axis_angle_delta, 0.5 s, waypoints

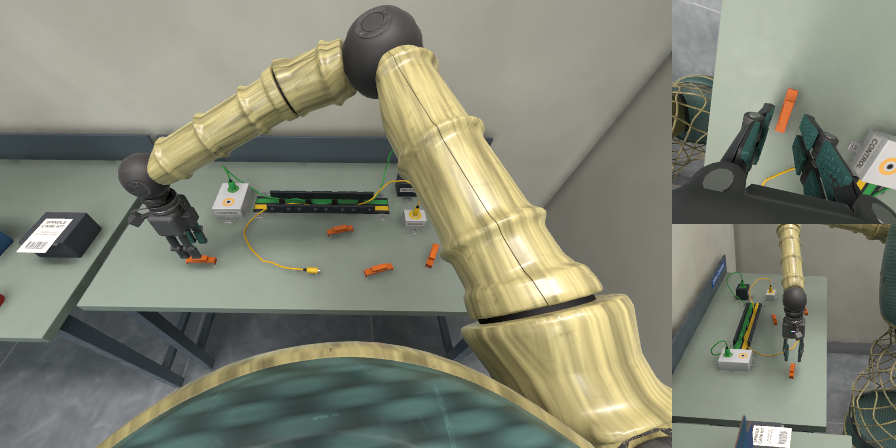R 598 298 83, 0 0 -100, 99 -15 0, 36. Base. Head -8 50. Camera 127 -10 668, 64 -9 -76, -14 -99 0

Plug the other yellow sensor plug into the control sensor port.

position: -4.2 -17.9 3.2; rotation: -0.74 0.08 -0.67 3.9; gripper: 4.1
base: 0.0 0.0 0.0
head: 0.1 0.0
